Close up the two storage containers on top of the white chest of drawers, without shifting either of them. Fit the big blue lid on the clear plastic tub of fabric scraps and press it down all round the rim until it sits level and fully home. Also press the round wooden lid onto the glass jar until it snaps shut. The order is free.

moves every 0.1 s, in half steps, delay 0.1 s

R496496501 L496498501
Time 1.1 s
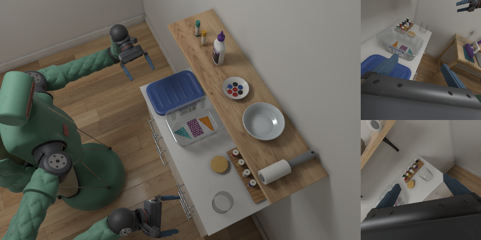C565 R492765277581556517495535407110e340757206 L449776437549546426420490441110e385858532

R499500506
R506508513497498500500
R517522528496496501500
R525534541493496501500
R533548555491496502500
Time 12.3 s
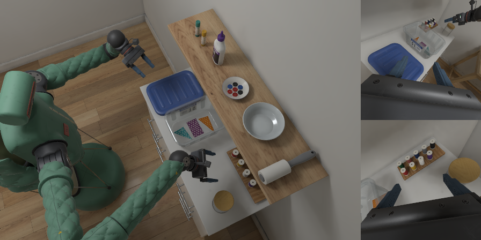C565 R531806337572569508505506400109e412731241 L455789450570553453450489414056e375858541

R460496613506494501500 L512528534504472505492
R460496613507494499500 L510530533504472505500
R460496613 L510530535504470505491
R460496611506496501500 L509530534504470505500
R460496613506494501500e554486572 L510528535505470506491
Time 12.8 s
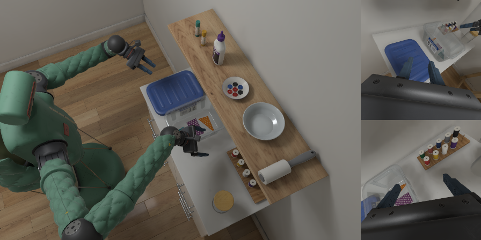C565 R521806367571569514509510401109e421720258 L459797459578558475476491403039e371858543

R461496612506494501500e566514555 L509528534505472506500
R463496611506494501500e572526553 L510528533504472505491
R463496611506494501500e573530554 L510528533504470505500
R460494613507494499500e571526564 L509528534504470505491
R461494612507494499500e570526569 L506528533504472505500e487486516
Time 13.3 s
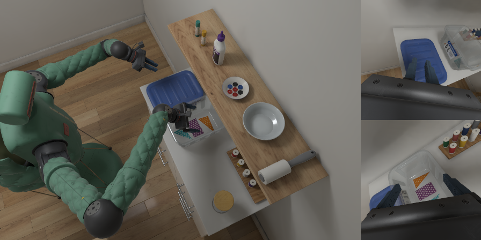C565 R511805397570569521514515402109e436725272 L463806467578562498503494400012e370857544

R460494611506494501500e574536571 L506528536504472505495e480466529
R460494613506494501500e575542576 L506528536504470505500e480454533
R461496609506494501500e566534583 L508528532504470505495e485456527
R463498608506494501500e549512594 L508528532504472505500e489456524
R464502603504496499500e546514594 L506528531504476505500e487458523
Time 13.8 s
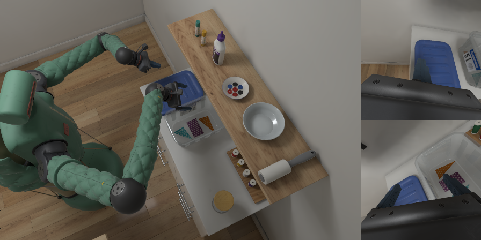C565 R502805426568568527518520404109e451730291 L465814476573565521529498404000e366846552

R465516591504496499500e551534584 L508532527502480503500e486462521
R473532575504496499500e548538574 L513536523502482503500e486464518
R483552549e537532560 L516540518500488503500e484470518
R488566527503498500500e533534548 L517540512e482478516
R491572512e530538535 L515538509500498500500e485494510
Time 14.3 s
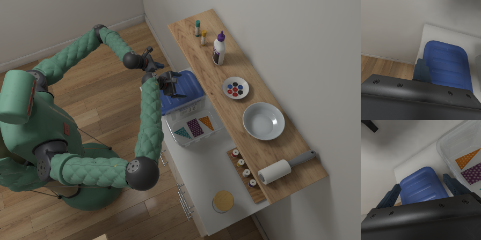C565 R496816444568567530521522405109e461737308 L469825483568567531542500409000e362836557

R497562502e527536525 L512532506
R498548497e522532518 L510522503
R498530497 L506512501
R499512498 L500504500
hold
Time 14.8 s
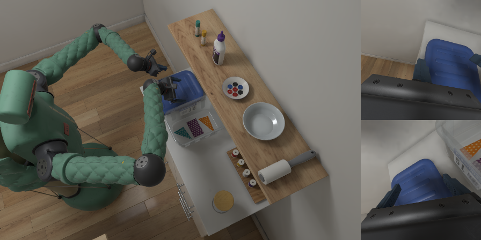C565 R495828444567567531521523405109e464742311 L472831484567567531542500409000e360837558

hold
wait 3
R498498497
R498500497 L499494496
hold
R499498498
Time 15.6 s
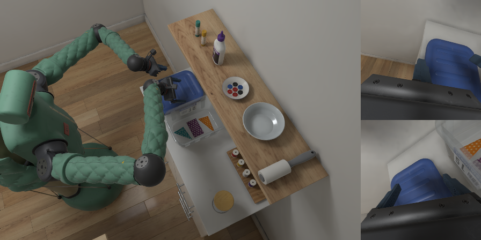C565 R495828444567567531521523405109e464742311 L472830484568567531542500409000e361837558

hold
L497496500
R500502497 L499502498
R505514496 L503514500
R509530493 L506532501
R514544492e522538508 L508546501
